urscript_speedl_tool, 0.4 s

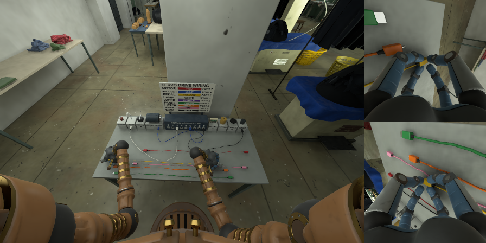R 266 946 373, 63 77 8, -64 45 62, 19, tips 0 -19 177, 21 -2 178, -2 20 178, -17 0 176. L -576 948 406, -64 77 3, -58 -45 -68, 21, tips 0 20 177, 20 2 177, -2 -21 177, -18 0 176. Base. Head 0 50. Camera 973, 0 77 64, 100 0 0

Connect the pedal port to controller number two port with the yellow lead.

speedl(in_tool([-0.015, -0.015, -0.033, 0.00, 0.00, 0.00]), a=5) # right
rq_move(255) # right
set_thumb([0.000, 0.008, -0.003]) # right
set_index([-0.014, -0.001, -0.006]) # right
set_middle([0.000, -0.014, -0.005]) # right
set_ring([0.012, 0.000, -0.004]) # right
speedl(in_tool([-0.014, 0.016, -0.032, 0.00, 0.00, 0.00]), a=5) # left
rq_move(255) # left
set_thumb([0.000, -0.004, -0.003]) # left
set_index([-0.006, 0.000, -0.004]) # left
set_middle([0.000, 0.005, -0.003]) # left
set_ring([0.005, 0.000, -0.003]) # left
set_base([0.000, 0.000, 0.000])
set_head([0.00, 0.00])
